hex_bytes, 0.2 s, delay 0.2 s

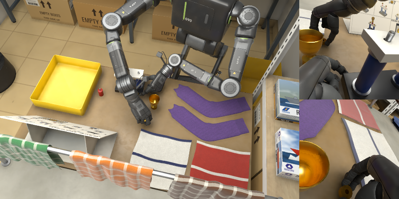R -14 1158 625, 3 100 -2, 64 -3 -76, 18, tips 15 29 124, 24 62 125, 6 62 125, -10 40 62, -21 40 56. L -26 1155 814, -76 64 9, 11 0 99, 50, tips 15 -3 124, 15 -91 125, 6 -45 63, -10 -43 56, -22 -41 51. Base. Camera 1173, 1 84 54, 100 -1 0

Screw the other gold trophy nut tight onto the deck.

80480A7E5800800800F7A80080B7F480080080080080080080180C7E97FC80E7E7800800800800800800A17800800800800800800800800800800800800800800800800800800
